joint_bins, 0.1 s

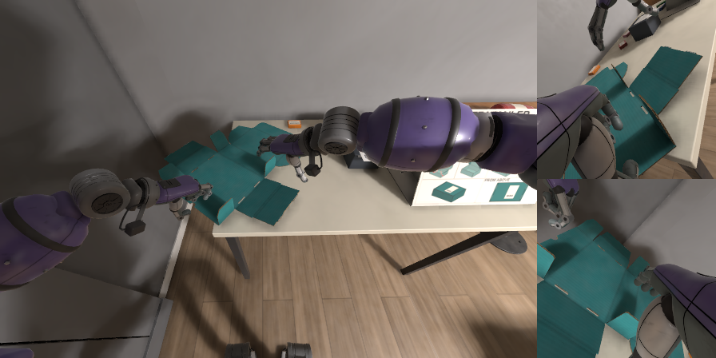R joints 112 42 -101 108 58 -39 25, 533 -38 138, 17 2 -99, 59 80 12, 96, tips 15 -32 111, 21 124 112, 4 125 113, -12 124 110. L joints 36 64 -26 124 62 -49 -2, 434 199 82, 9 -8 -99, -73 67 -12, 27, tips 17 -18 106, 16 -76 108, 6 -43 74, -10 -40 66. Torso joints 424. Base. Head 0 50. Camera 165 -1 521, 64 0 -76, 0 -100 0

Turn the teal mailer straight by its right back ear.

127 112 129 98 157 128 99 255 128 130 129 128 125 130 128 124 130 128 124 130 128 128 128 129 127 128 129 72 128 128 128 128 128 128 128 128 128 128 128 128 128 128 128 128 128 128
